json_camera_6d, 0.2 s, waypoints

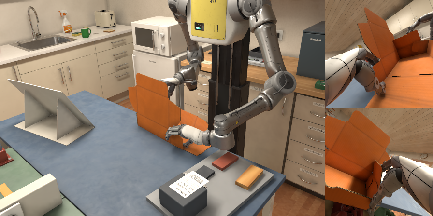R -12 -45 1532, -44 90 1, -69 -33 -64, 104, tips 9 -10 133, 25 108 136, 7 113 135, -11 113 131. L 64 142 1302, -53 46 72, 77 60 19, 58, tips 13 -16 131, 25 -90 136, 7 -90 135, -11 -91 131. Base. Camera 1592, -6 -89 -45
{"right": {"position": [-0.012, -0.045, 1.532], "rotation": [0.574, 0.294, -0.765, -0.689, -0.332, -0.644], "gripper": 0.104, "thumb": [0.009, -0.010, 0.133], "index": [0.025, 0.108, 0.136], "middle": [0.007, 0.113, 0.135], "ring": [-0.011, 0.113, 0.131]}, "left": {"position": [0.064, 0.142, 1.302], "rotation": [0.347, -0.653, 0.672, 0.775, 0.604, 0.187], "gripper": 0.058, "thumb": [0.013, -0.016, 0.131], "index": [0.025, -0.090, 0.136], "middle": [0.007, -0.090, 0.135], "ring": [-0.011, -0.091, 0.131]}, "base": [0.000, 0.000, 0.000]}

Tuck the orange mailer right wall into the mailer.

{"right": {"position": [-0.028, -0.027, 1.508], "rotation": [0.618, 0.291, -0.730, -0.673, -0.285, -0.683], "gripper": 0.102, "thumb": [0.009, -0.009, 0.133], "index": [0.025, 0.105, 0.137], "middle": [0.007, 0.113, 0.135], "ring": [-0.011, 0.113, 0.131]}, "left": {"position": [0.065, 0.148, 1.305], "rotation": [0.352, -0.649, 0.675, 0.771, 0.610, 0.184], "gripper": 0.073, "thumb": [0.011, -0.001, 0.131], "index": [0.025, -0.089, 0.135], "middle": [0.006, -0.090, 0.135], "ring": [-0.011, -0.091, 0.131]}, "base": [0.000, 0.000, 0.000]}
